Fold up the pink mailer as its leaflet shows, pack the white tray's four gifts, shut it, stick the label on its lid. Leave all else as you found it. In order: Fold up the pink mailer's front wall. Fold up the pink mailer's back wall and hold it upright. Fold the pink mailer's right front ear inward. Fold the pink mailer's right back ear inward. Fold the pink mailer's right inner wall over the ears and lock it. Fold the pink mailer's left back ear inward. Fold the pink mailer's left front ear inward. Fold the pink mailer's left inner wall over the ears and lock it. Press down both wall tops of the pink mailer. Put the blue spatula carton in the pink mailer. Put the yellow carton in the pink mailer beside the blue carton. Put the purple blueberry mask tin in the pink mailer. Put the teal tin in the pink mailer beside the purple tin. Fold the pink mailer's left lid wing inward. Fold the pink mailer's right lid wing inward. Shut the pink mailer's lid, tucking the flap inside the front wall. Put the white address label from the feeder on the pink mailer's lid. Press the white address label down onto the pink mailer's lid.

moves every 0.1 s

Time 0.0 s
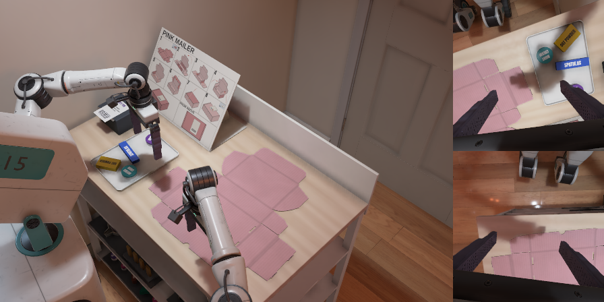C546 R483788432500600500445500583128e501737360 L436781523500600500445500583128e361725520

hold
R500498500 L500498500
R500491500e500491500 L500491500e500491500
R500483500e500483500 L500483500e500482500
R500477500e500478500 L500477500e500478500
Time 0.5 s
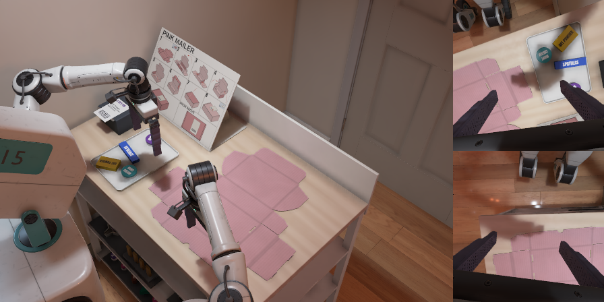C546 R483782432500600500445500583128e501733360 L435776523500600500445500583128e361721520

R500474500e499476500 L500474500e501478500
R500476500e500477500 L500476500e501478500
R500478500e500478500 L500478500e500478500
R500478500e500479500 L500479500e500478500
R500478500e500479500 L500479500e500478500
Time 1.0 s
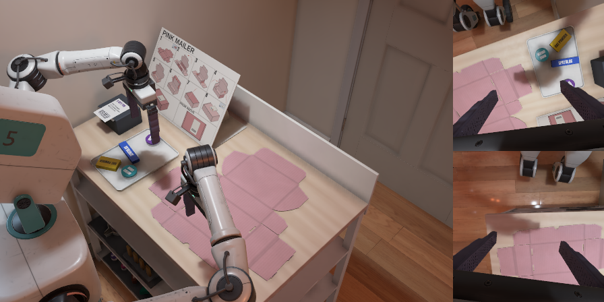C546 R483769432500600500445500583128e501721361 L436763523500600500445500583128e361709520

R500481500e500480500 L500481500e500479500
R500487500e501482499 L500486500e499482501
hold
R500499500
hold
